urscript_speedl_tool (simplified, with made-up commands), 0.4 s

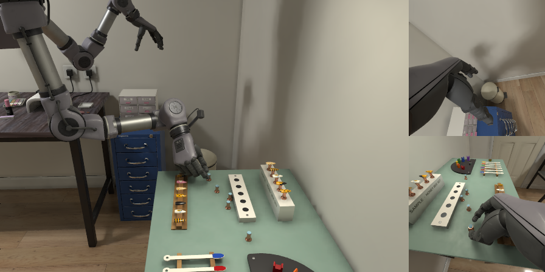R 12 504 811, 55 84 4, -11 12 -99, 11, tips 15 28 124, 22 65 125, 5 43 75, -11 40 67, -27 38 60. L -249 215 1418, 0 100 0, -87 0 -50, 96, tips 15 12 123, 26 -105 124, 5 -106 125, -16 -106 122, -40 -102 103. Base. Camera 1331, 1 42 91, 100 -2 0

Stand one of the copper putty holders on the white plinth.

right: speedl(in_tool([0.000, -0.002, 0.023, 0.00, 0.00, 0.00]), a=5)
right: rq_move(226)
right: set_thumb([0.000, 0.000, 0.000])
right: set_index([0.000, 0.000, 0.000])
right: set_middle([0.000, 0.000, 0.000])
right: set_ring([0.000, 0.000, 0.000])
right: set_little([0.000, 0.000, 0.000])
left: speedl(in_tool([0.000, 0.000, 0.000, 0.00, 0.00, 0.00]), a=5)
left: rq_move(0)
left: set_thumb([0.000, 0.000, 0.000])
left: set_index([0.000, 0.000, 0.000])
left: set_middle([0.000, 0.000, 0.000])
left: set_ring([0.000, 0.000, 0.000])
left: set_little([0.000, 0.000, 0.000])
set_base([0.000, 0.000, 0.000])
